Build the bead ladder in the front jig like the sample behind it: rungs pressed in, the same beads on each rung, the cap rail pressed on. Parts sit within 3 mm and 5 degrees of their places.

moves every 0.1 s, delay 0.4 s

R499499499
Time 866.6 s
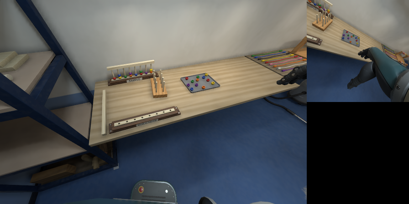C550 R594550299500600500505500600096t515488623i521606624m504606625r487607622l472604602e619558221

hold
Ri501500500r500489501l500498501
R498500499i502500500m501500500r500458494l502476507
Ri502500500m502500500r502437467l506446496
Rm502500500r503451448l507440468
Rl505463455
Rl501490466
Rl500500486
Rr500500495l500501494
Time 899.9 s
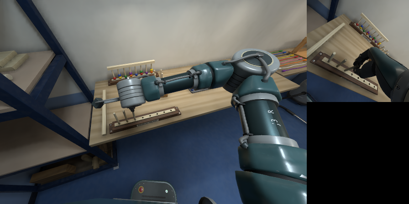C550 R470601326500600500473500596002t515537624i523554625m507554626r490541559l478541554e559541310

hold
hold
R500511498505500501500
R500520497509500502500
R500524496511500503500
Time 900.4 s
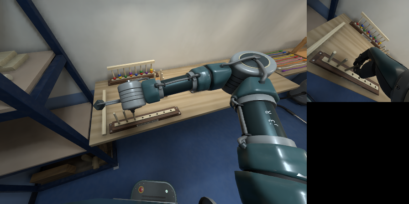C550 R470603326500600500473500596001t515537624i523555625m507552625r490541559l478541554e558543311

R499524497512500504500e496517502
R500524497512500504500e496516502
R500524496511500503500
R499521497
R499519498
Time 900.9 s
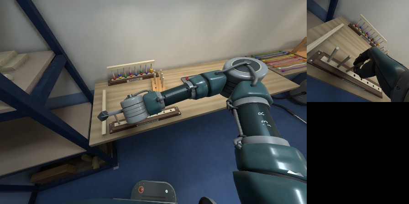C550 R470610326497599513474487596001t515538624i524555626m507552625r490541559l478541554e558547312

R499517499501500500500
R499518499t501503500m499500500
R499521499t500501500i500499500m499500500
R499523499t500500499i500501500m500501500
R499520499t500499499i500502500m501501500
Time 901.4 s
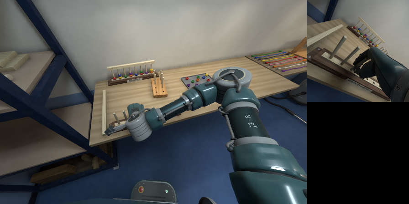C550 R470620326493597525474475593001t515538624i524556626m507552625r490541559l478541554e556555313

Rt500499500i500503500m501503500
Rt500498500i500503500m501503500
Rt501497500i500504500m500504500
Rm500503500
R501511499t501500500i500503500e500501500
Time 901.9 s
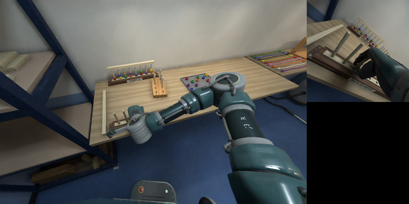C550 R469623327492596527475472592004t515536624i524557626m506553625r490541559l478541554e555560314

R502501499t500502500e501493500
R501485499e504486500
R500468499
R500457499497500499500m500501500r500500501l500500501e507470497
R499457500492500497500t500499500i500499500m500503500r500499503l500499502e507466496
